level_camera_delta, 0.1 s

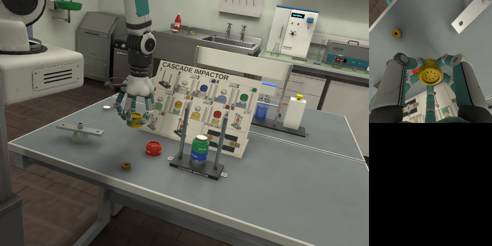R -113 400 951, -1 100 1, 33 -1 94, 48, tips 0 -32 145, 31 -10 145, 18 26 145, -19 25 145, -30 -10 145. Base. Camera 522, 5 38 92, 99 -14 0

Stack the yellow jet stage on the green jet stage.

R533491446499500500485t500518491i475508488m483477485r517476485l525509488
